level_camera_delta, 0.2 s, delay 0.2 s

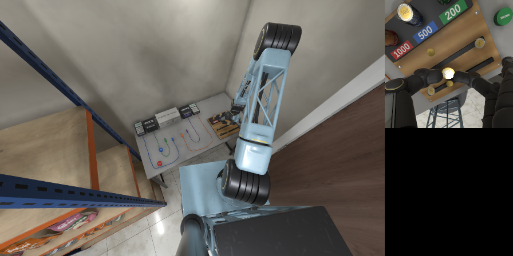R 322 957 632, 2 100 9, 99 0 -17, 19, tips 0 -23 158, 30 108 170, 0 19 160, -30 107 170. Base. Camera 1827, 0 85 52, 100 0 0

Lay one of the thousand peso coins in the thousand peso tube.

R424472552522500496485t500502499m500497499r500499501 B500500500
